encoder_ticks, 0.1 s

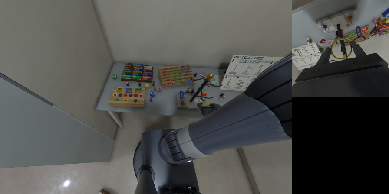R joints 74 14 134 82 46 43, 288 -223 200, 76 -8 -64, 10 100 0, 69. Torso joints 510. Base. Camera 10 152 742, 54 -1 -84, -1 -100 0
2893,2212,3570,2982,2571,2532,69,510,0,0,2048

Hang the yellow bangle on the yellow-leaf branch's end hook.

2868,2223,3564,3007,2558,2528,63,510,0,0,2048
